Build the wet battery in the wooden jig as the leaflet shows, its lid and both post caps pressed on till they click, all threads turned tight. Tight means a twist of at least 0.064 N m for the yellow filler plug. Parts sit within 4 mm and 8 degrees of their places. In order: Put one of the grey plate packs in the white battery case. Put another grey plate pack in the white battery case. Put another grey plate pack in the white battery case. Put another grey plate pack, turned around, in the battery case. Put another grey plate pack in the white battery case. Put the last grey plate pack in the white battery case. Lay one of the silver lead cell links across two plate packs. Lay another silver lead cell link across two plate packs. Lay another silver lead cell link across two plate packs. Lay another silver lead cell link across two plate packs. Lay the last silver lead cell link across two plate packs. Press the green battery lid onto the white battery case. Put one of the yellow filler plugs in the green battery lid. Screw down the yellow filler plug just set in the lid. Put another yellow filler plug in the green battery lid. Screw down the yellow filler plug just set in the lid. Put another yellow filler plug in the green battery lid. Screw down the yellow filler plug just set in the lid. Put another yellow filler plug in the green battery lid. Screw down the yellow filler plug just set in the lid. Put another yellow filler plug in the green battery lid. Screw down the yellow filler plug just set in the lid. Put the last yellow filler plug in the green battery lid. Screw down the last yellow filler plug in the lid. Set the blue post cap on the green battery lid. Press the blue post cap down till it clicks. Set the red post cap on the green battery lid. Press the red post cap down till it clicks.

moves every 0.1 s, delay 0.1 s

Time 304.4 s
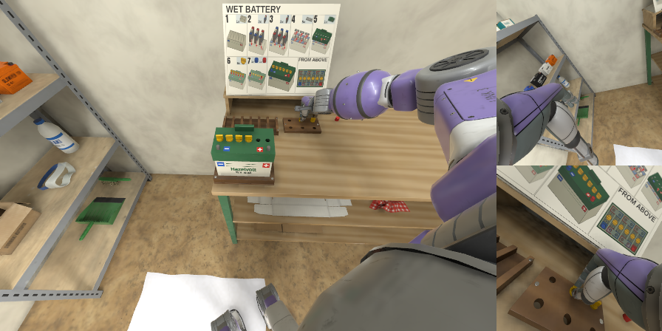C553 R562621407501598521506479598000t515538624i516554625m506544568r490541560e587538317 L381568248500600500546500411096t515512623i521394624m504394625r487393622e403569171 E473553

R498486497500496500500
R494478492500489500500m500500497r500501498
R490475487499482500500
R488478483498476500500
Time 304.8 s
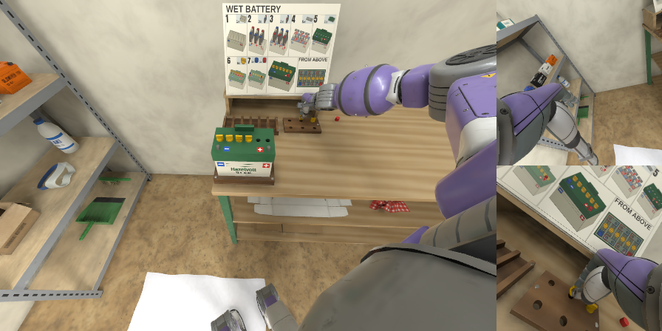C553 R560615406500598521499479598000t515538624i516554625m506544565r490542557e590534315 L381568248500600500546500411096t515512623i521394624m504394625r487393622e403569171 E473553

R485480481497474500500m500501499r500501499
R486484483498476500500e509485493
R489488486499480500500e507494495
R490491487499482499500e508500493
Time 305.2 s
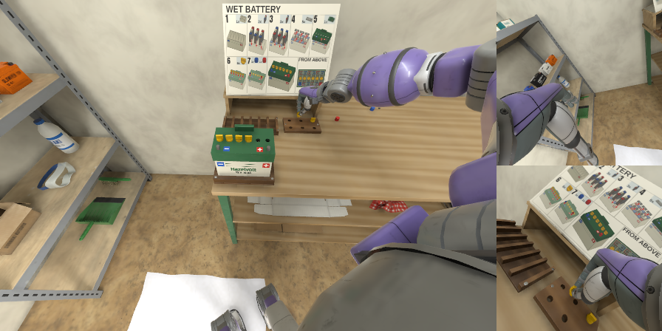C553 R555606398494598517465482592000t515538624i516554625m506545563r490543556e596527310 L381568247500600500546500411096t515512623i521394624m504394625r487393622e403569171 E473553

R490491488499483499500e508507493
R489493486498482499500
R486489482498475499500
R481484477498467499500
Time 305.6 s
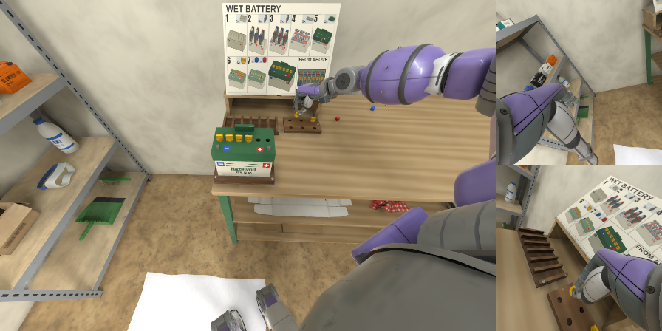C553 R550603393491599513442484580000t515538624i516554625m506545563r490543556e599528307 L381568247500600500546500411096t515512623i521394624m504394625r487393622e403569171 E473553

R478480473499461499500
R475479470499458498500
R474479469499457498500
R474479469498457497500
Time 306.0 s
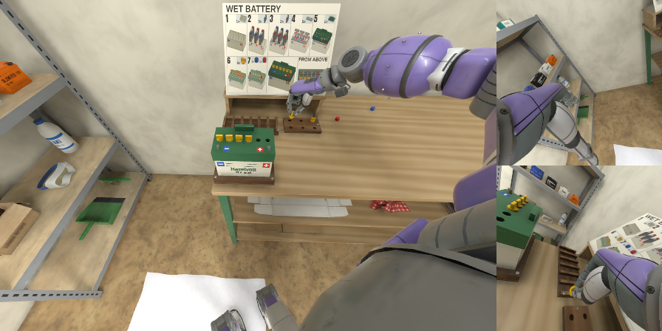C553 R541595382488599506409487540000t515538624i516554625m506545563r490543555e599530308 L381568247500600500546500411096t515512623i521394624m504394625r487393622e403569171 E473553

R474480469499457497500
R474480469500456496500e475492519
R475482470500457496500e473489518
R475483470500458496500
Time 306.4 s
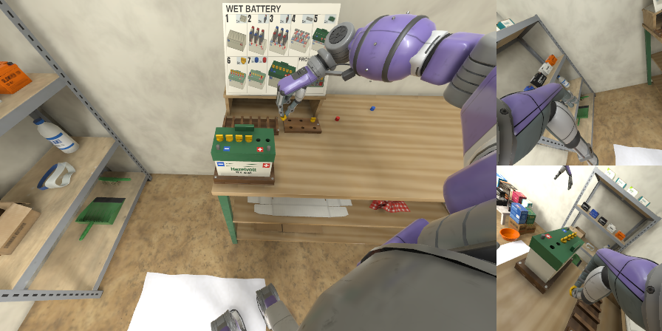C553 R530586368491600499403491478000t515538624i516554625m506545563r490543555e592529314 L381568247500600500546500411096t515512623i521394624m504394625r487393622e403569171 E473553

R475487470501458496500
R474488469502457497500
R475492469502458497500e470494514
R476497469502459498500e469493513
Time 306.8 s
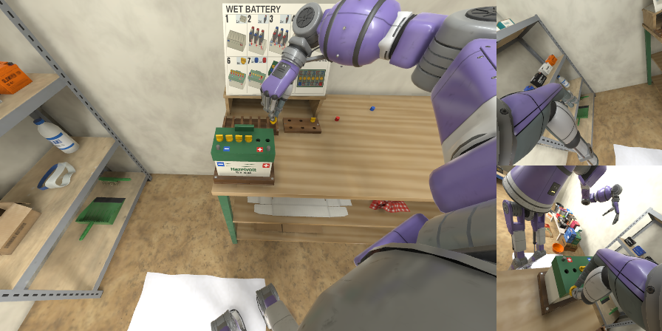C553 R519580355496600498433496425000t515538624i516554625m506545563r490543555e580526321 L381568248500600500546500411096t515512623i521394624m504394625r487393622e403569171 E473553

R479501473502464498500e473495510
R483506479501471499500e476495508
R489509486501481499500e484498505
R494508493500490500500e490500503
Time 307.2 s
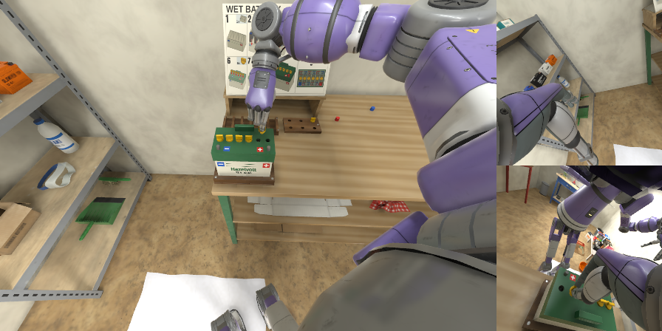C553 R511580344500600500481500402000t515538624i516554625m506545563r490543555e569523326 L381568247500600500546500411096t515512623i521394624m504394625r487393622e403569171 E473553

R497506497500496500500
R499503499500499500500
hold
hold
